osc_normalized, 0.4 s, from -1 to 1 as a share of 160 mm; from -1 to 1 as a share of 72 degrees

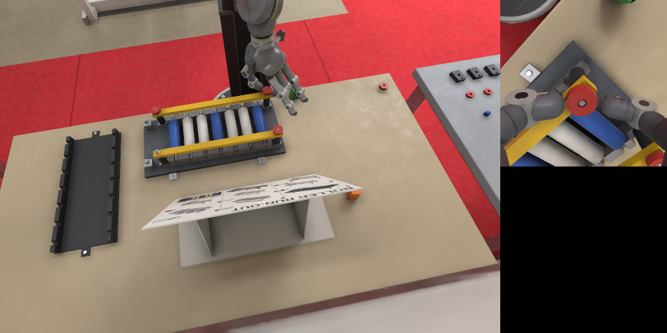R 417 15 945, 7 8 -99, 67 73 11, 33, tips 0 -30 158, 30 113 166, 0 27 160, -30 112 166. Base. Camera 988 -84 1594, -44 2 -90, 11 99 -3

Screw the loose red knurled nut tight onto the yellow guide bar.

[-0.011, 0.006, 0.002, -0.002, 0.004, 0.572, 0.56, 0.000, 0.000, 0.000, 0.000, 0.036, -0.030, 0.000, 0.000, 0.000, 0.000, 0.044, -0.031, 0.000, 0.000, 0.000]
